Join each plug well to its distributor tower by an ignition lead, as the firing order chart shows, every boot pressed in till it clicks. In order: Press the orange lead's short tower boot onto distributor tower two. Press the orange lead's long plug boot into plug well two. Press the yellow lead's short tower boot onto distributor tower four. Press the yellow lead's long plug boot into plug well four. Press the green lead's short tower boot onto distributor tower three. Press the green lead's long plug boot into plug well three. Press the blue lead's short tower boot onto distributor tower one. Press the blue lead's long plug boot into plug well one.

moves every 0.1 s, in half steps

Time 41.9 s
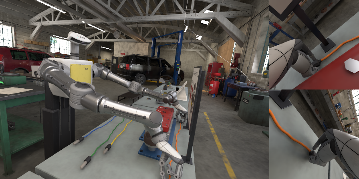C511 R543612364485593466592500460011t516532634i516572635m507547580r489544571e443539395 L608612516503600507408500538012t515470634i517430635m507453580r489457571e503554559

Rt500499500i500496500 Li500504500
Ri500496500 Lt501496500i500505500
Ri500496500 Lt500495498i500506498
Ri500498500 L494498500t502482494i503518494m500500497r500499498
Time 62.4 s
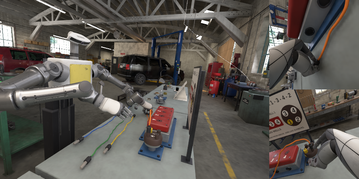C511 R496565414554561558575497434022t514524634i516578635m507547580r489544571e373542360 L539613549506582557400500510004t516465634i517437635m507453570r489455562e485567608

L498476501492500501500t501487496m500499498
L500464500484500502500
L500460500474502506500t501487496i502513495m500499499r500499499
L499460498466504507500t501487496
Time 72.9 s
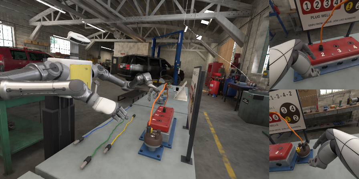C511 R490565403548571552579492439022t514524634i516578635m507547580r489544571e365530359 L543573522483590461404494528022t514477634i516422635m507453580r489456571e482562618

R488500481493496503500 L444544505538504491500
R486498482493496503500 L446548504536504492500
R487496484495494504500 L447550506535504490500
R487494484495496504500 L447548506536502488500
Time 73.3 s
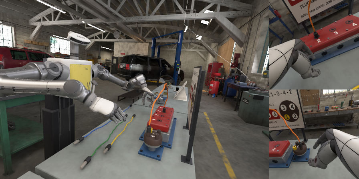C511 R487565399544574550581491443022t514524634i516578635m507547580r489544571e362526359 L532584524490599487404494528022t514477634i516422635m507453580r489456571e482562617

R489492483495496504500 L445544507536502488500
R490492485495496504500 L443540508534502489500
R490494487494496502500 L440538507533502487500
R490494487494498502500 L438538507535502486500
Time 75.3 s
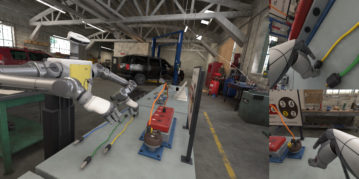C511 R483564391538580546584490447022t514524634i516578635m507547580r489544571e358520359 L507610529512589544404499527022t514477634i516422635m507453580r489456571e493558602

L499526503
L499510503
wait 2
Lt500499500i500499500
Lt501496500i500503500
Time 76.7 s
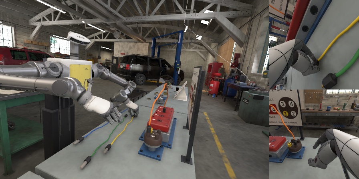C511 R483564391538580546584490447022t514524634i516578635m507547580r489544571e358520359 L507613529512589543404500527008t516467635i516431636m507453580r489456571e492560602

Lt502480493i503518493m500500497r500500497
Lt504468487i505528487
Lt504467486i505529487m500500496r500500497
Lt503469487m500500497r500500497
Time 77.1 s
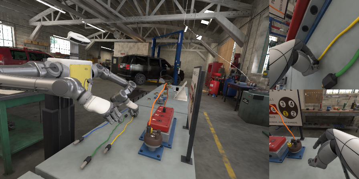C511 R483564391538580546584490447022t514524634i516578635m507547580r489544571e358520359 L507613530512589543404500527001t517462633i518435634m507453577r489456568e492560602

Lt503472488m500500497r500500497
Lt502473488i504528487m500500497r500499497
Lt502473488m500500497r500499497
Lt502473488m500500497r500499497
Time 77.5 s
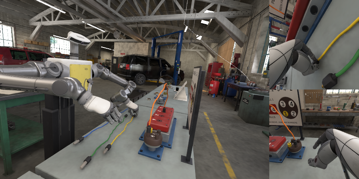C511 R483564391538580546584490447022t514524634i516578635m507547580r489544571e358520359 L507613530512589543404500527000t517461633i519435634m507453573r489455564e492560602

Lt502473488m500500497r500499497
L500490500t503473488m500500497r500499497
L500474500498500501500t503473488m500499497r500499498
L509454494492498501500t503473488r500499499e512472502
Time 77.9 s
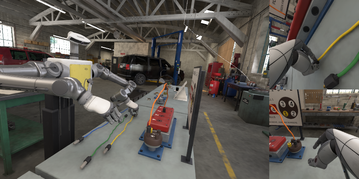C511 R483564391538580546584490447022t514524634i516578635m507547580r489544571e358520359 L508610529512590543404500527000t517461633i519436634m507453569r489454561e493559602

L523438487486494503500t503473488m500499499e515462505
L540428471481490506500t503473488e517462495
L553428455475486508500t503473488e518468486
L560432446471482507500t503473488e520474475
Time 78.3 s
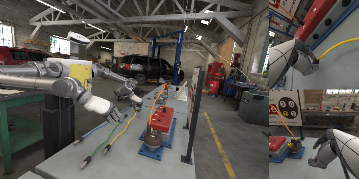C511 R483564391538580546584490447022t514524634i516578635m507547580r489544571e358520359 L515597522506595531402499521001t517461633i519436634m507452568r489454560e496551601

L562436439469480508500t504473488e519484467
L559440433469478508500t504473488e520488458
L559442431470478506500t504473488
L557448428470480506500t504473488
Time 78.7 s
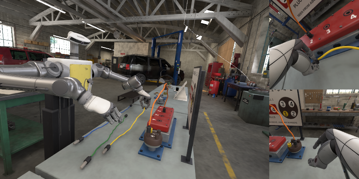C511 R483564391538580546584490447022t514524634i516578635m507547580r489544571e358520359 L529584507496600509400496505001t517461633i519436634m507452568r489454560e501548592

L556454426468482506500t504473488
L552462421468484506500t504473488
L549468418466484507500t504473488
L542476412465488505500t504473488e507508441
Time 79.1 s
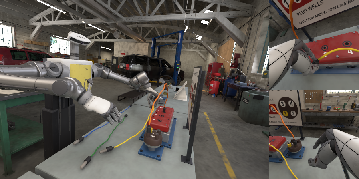C511 R483564391538580546584490447022t514524634i516578635m507547580r489544571e358520359 L540575488490598485401489494001t517461633i520436634m507452568r489454560e504548579

L536482406465494503500t504473488e503512443
L526488403465500503500e499520442
L519494402464504501500e496524446
L512494400465510499500
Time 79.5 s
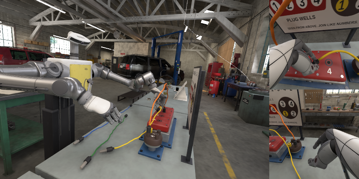C511 R483564391538580546584490447022t514524634i516578635m507547580r489544571e358520359 L547572466486591460401483496001t517461633i520436634m507452568r489454560e504551567

L507492398465516499500
L500492399467520498500
L496490398468522496500
L491488402470524495500
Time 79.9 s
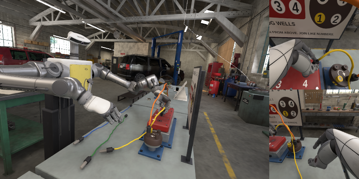C511 R483564391538580546584490447022t514524634i516578635m507547580r489544571e358520359 L548569442479579443402485514001t517461633i519436634m507452568r489454560e502555555

L488490406470524495500e487510447
L484492412468522496500e484512450
L480496418468522496500
L476506428467520498500
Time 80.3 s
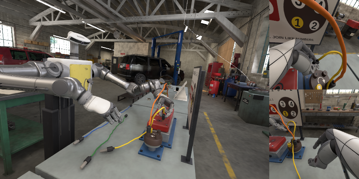C511 R483564391538580546584490447022t514524634i516578635m507547580r489544571e358519359 L545567422470566431406492534001t517461633i519436634m507452568r489454560e499557544

L469516439466516501500
L469524454468512502500
L471530471474506504500
L476526484483502505500
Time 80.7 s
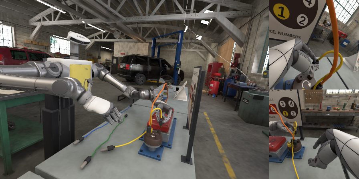C511 R483564391538580546584490447022t514524634i516578635m507547580r489544571e358520359 L539571410461549422410499543001t517461633i519435634m507452568r489454560e494565539

L481520490490502502500
L490510496
hold
hold
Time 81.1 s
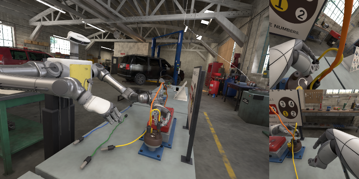C511 R483564391538580546584490447022t514524634i516578635m507547580r489544571e358520359 L537573408460545420410500544002t517461633i519434635m507452568r489454560e492568538

hold
Lt507472488i503529486
Lt507472487
L498498505t507471487
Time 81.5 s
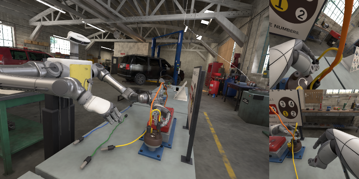C511 R483564391538580546584490447022t514524634i516578635m507547580r489544571e358520359 L537573408460545420410500544003t517462633i517433635m507452568r489454560e492568538

Lt507471487
hold
hold
hold
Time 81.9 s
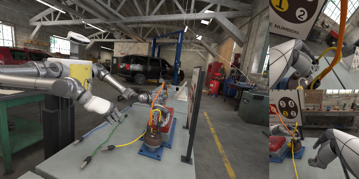C511 R483564391538580546584490447022t514524634i516578635m507547580r489544571e358520359 L537574409460545420410500544005t516463634i517432635m507452568r489454560e492568538

hold
L497498503
L495500504
L495504504499500498500
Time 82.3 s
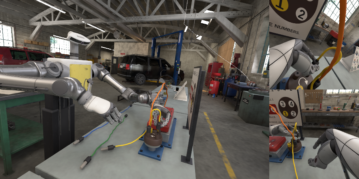C511 R483564391538580546584490447022t514524634i516578635m507547580r489544571e358520359 L537574409460545420410500544005t516463634i517432635m507452568r489454560e492568538

L495506504
L495506504499500498500
L495508504
L497510503
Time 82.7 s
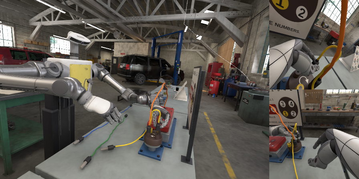C511 R483564391538580546584490447022t514524634i516578635m507547580r489544571e358520359 L536576409461545420410501544005t516463634i517432635m507452568r489454560e491570538

L497510503
L497508503
L499508503
L499508503
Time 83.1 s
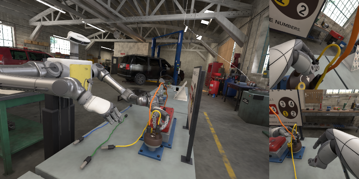C511 R483564391538580546584490447022t514524634i516578635m507547580r489544571e358520359 L537578409461545420410501544005t516463634i517432635m507452568r489454560e490571538

L497510503
L497512503
L499514503502500499500
L499518503
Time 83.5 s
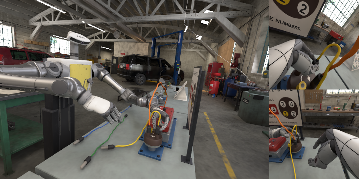C511 R483564391538580546584490447022t514524634i516578635m507547580r489544571e358520359 L536580409461545420410501544005t516463634i517432635m507452568r489454560e490571538

L499516503
L497518503
L499522503
L499526503
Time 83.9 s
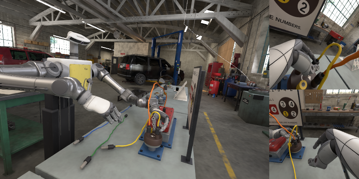C511 R482564391538580546584490447022t514524634i516578635m507547580r489544571e358520359 L536581409461545420410502544005t516463633i517431635m507452568r489454560e490572538

L499530503t503470487
L499532503t503470487
L499530503t503470487
L499534503t503470487
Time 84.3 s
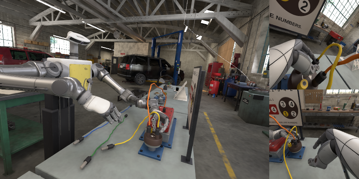C511 R482564391538580546584490447022t514524634i516578635m507547580r489544571e358520359 L536582409461544419410503544005t516462633i517431635m507452568r489454560e489572538

L499538503t503470487
L503500501500500500500t503471487
L501500502503500501500t503471487
Lt503470487
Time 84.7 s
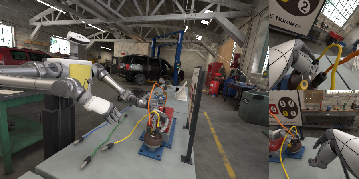C511 R483564391538580546584490447022t514524634i516578635m507547580r489544571e358520359 L537582409461544419410502544005t516464633i517432635m507452568r489454560e489572538

Lt503469487i505530487
Lt503469487
L499504503t503469486i505531486
Lt504469486
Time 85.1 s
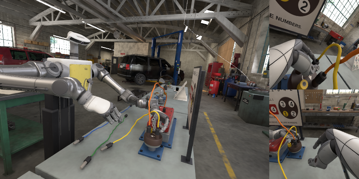C511 R483564391538580546584490447022t514524634i516578635m507547580r489544571e358520359 L537582409461545419410502544005t516463633i518432635m507452568r489454560e489572538

Lt504469486
Lt504469486
Lt504469486
Lt504469486
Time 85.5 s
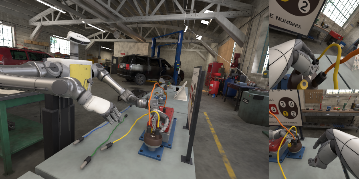C511 R483564391538580546584490447022t514524634i516578635m507547580r489544571e358520359 L537582409461545420410502544005t516463633i518432635m507452568r489454560e489572538

Lt504469486
L499498503t504469486
Lt504469486
Lt504469486
Lt504469486
L499498503t504469486
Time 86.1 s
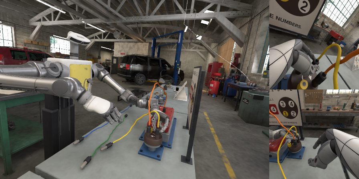C511 R483564391538580546584490447022t514524634i516578635m507547580r489544571e358520359 L537582409461545420410502544005t516463633i518432635m507452568r489454560e489572538

Lt504469486
Lt504469486
Lt504469486
Lt503473489i504527489
L497500503t501488497i501512497
L497502503500500500500t500501500i499500500
L498502501502500499500i499500500
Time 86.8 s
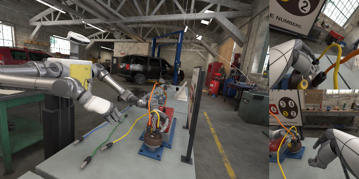C511 R483564391538580546584490447022t514524634i516578635m507547580r489544571e358520359 L537582409461545420410502544007t516464634i518430636m507452568r489454560e489572538

Lt500501500i499500500
hold
L497500503t500501499i499498499
Lt499507499i500494499m500501502r500501502
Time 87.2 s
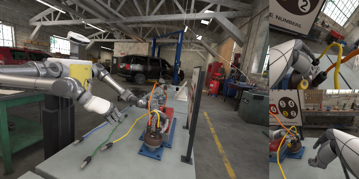C511 R483564391538580546584490447022t514524634i516578635m507547580r489544571e358520359 L536582409461546420410501544009t516466634i517429636m507452568r489454560e489572538

Lt498512500i499490499m500501506r500501505
Lt498509501i499493500m500502508r500501506
Lt499504501i499498501m500501508r500501506
Li500502501m500500506r500501505
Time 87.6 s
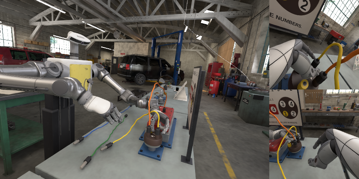C511 R483564391538580546584490447022t514524634i516578635m507547580r489544571e358520359 L537583409461546420410501544020t515474634i516420635m507454576r489455567e489572538

Lt499504501i500502500r500501504
hold
L497496503t499505501
L503492512t499506501
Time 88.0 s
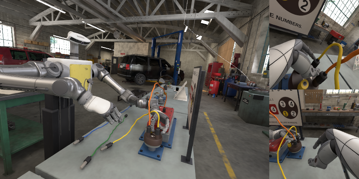C511 R483564391538580546584490447022t514524634i516578635m507547580r489544571e358520359 L537582409461546420410501544020t515474634i516422635m507453579r489456571e489572538

L508486525
L514476546t499505500
L520466565t500502500m500500501
L510462580504504499500t501498499
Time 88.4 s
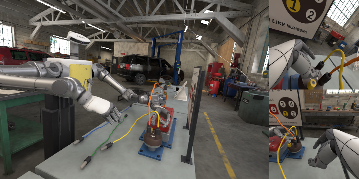C511 R483564391538580546584490447022t514524634i516578635m507547580r489544571e358520359 L540577420461546420410501544025t514479635i516422635m507453580r489456571e492572546

L487458587507508495500
L453464577510510492500
L420472560512510491500t500499500
L402480541512512491500e500504548
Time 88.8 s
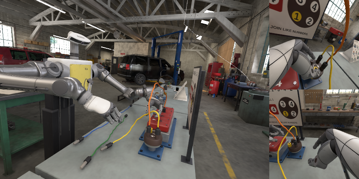C511 R483564391538580546584490447022t514524634i516578635m507547580r489544571e358520359 L528571435460554426413503549022t514477634i516422635m507454580r489456571e494572562

L395488529514514492500e501500534
L392500515514514492500e498504516
L390508505513514490500
L396522488515516490500
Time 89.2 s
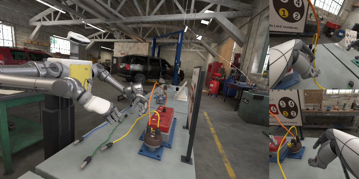C511 R483564391538580546584490447022t514524634i516578635m507547580r489544571e358520359 L506572438458565436418504557022t514476634i516422635m507454580r489456571e492574567

L404538469517516489500
L418550455517514489500
L427556447517512489500
L431560446515510490500
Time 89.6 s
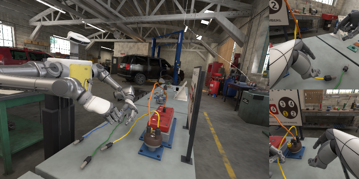C511 R483564391538580546584490447022t514524634i516578635m507547580r489544571e358520359 L489584427459576449424502565022t514476634i516422635m507454580r489456571e490577556

L432560448514508492500
L437554456512506493500
L446548468510506494500e481508454
L461542479509504494500e487504468
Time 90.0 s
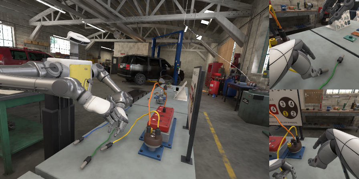C511 R483564391538580546584490447022t514524634i516578635m507547580r489544571e358520359 L476596418460582459428500569022t514476634i516422635m507454580r489456571e485580544

L478536489507504495500
L490528497503502497500
L496520501
L499510503
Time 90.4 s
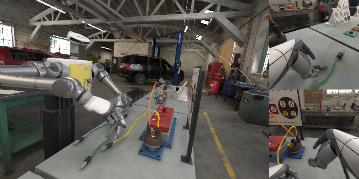C511 R483564391538580546584490447022t514524634i516578635m507547580r489544571e358520359 L475602417461584461428500570022t514476634i516422635m507454580r489456571e483582542

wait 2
L499498503
hold
L499506503500502500500
L499528503
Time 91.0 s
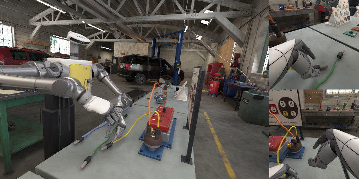C511 R483564391538580546584490447022t514524634i516578635m507547580r489544571e358520359 L475603417461583461429500570022t514476634i516422635m507454580r489456571e483582542

L501542502500502500500
L499540503
L499530503
L499516503499500498500
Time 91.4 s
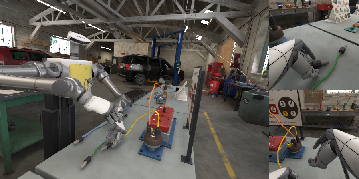C511 R483564391538580546584490447022t514524634i516578635m507547580r489544571e358520359 L475612417461583462429499571022t514476634i516422635m507454580r489456571e480585543

hold
hold
hold
Li500501500
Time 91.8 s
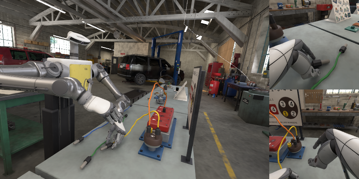C511 R483564391538580546584490447022t514524634i516578635m507547580r489544571e358520359 L475613417461584461429500571022t514476634i516422635m507454580r489456571e480586543

Lt501496500i500504500
Li500505500
Lt501496500i500505500
Lt501497500i500505500
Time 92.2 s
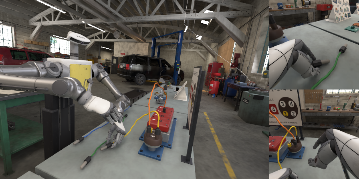C511 R483564391538580546584490447022t514524634i516578635m507547580r489544571e358520359 L475613417461584461429500571015t515472634i517427636m507454580r489456571e480586543

Lt501497500i500505500
Lt501497500i500505500
Lt500497500i500505500
Lt500497500i500505500
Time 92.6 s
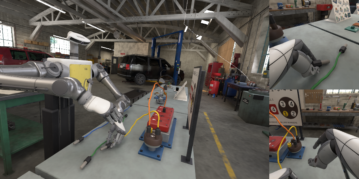C511 R483564391538580546584490447022t514524634i516578635m507547580r489544571e358520359 L475612417461584461429500571010t515469634i517433636m507453580r489456571e480586543

Lt501497501i500501500
Lt501491498i502511497m500500499
Lt502478493i504523491m500500497r500500497
Lt503468486i506533484m500500496
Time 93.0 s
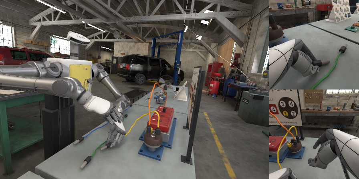C511 R483564391538580546584490447022t514524634i516578635m507547580r489544571e358520359 L475613417461584461429500571006t516466634i517436635m507453578r489456569e480586543

Lt504467486i506534484m500500496r500500497
Lt503468486m500500497r500500497
Lt503469487m500500497r500500497
Lt504469487m500500497r500499497
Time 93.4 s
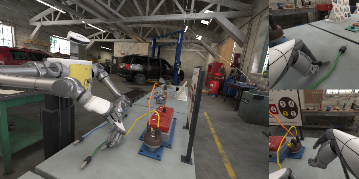C511 R483564391538580546584490447022t514524634i516578635m507547580r489544571e358520359 L475613417461584461429500571002t516464633i518439635m507453574r489456565e480586543

Lt504469486i506531484m500500497r500499497
L499496503t504468486m500500497r500499497
L498484501501502497500t504468486m500500497r500499497
L498472501501504493500t503468486m500500497
